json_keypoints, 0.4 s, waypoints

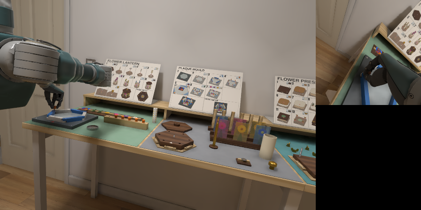R 392 248 60, 1 -2 -100, 98 18 1, 0, tips 13 39 122, 22 44 122, 5 63 126, -10 43 56, -22 42 51. Base. Camera -257 -688 334, 89 41 -20, 44 -89 10
{"arm": {"points": [390.4, 250.1, 179.7, 381.8, 246.0, 59.6, 401.5, 249.6, 59.8], "thumb": [12.9, 39.4, 122.4], "index": [22.3, 44.2, 121.6], "middle": [4.6, 62.9, 126.3], "ring": [-9.9, 42.7, 55.6], "little": [-21.8, 41.6, 50.9]}, "base": [0.0, 0.0, 0.000]}

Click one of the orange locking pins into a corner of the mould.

{"arm": {"points": [391.2, 249.8, 174.9, 381.5, 244.6, 54.9, 401.1, 248.2, 54.9], "thumb": [17.8, 61.6, 112.6], "index": [20.3, 39.5, 120.0], "middle": [5.0, 45.0, 118.3], "ring": [-10.0, 42.6, 56.0], "little": [-21.0, 40.8, 51.9]}, "base": [-0.1, 0.1, 0.000]}
